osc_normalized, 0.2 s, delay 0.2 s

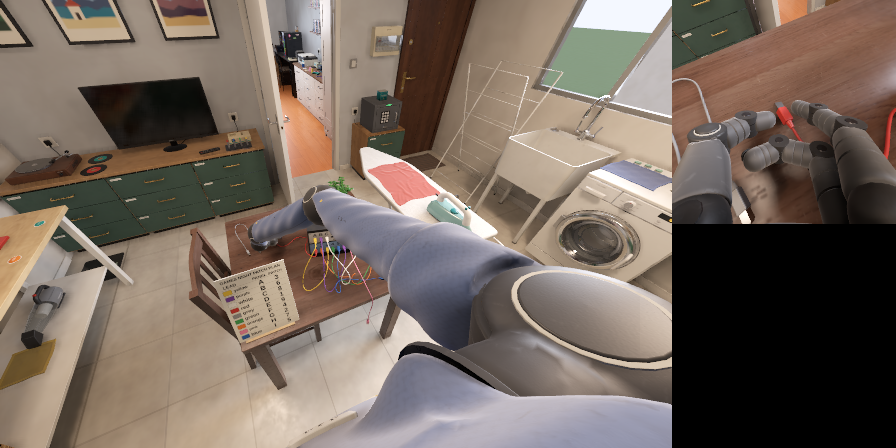R 1090 -234 773, 68 -35 -65, -58 -79 -18, 0, tips 0 -22 169, 15 18 178, -15 -25 119. Base. Camera 130 -48 1739, 61 -39 -69, -54 -84 0

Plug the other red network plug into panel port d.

[0.015, -0.007, -0.004, -0.003, -0.003, -0.006, 1.00, 0.000, 0.000, 0.000, 0.000, 0.000, 0.000, 0.000, 0.000, 0.000, 0.000, 0.000, 0.000]
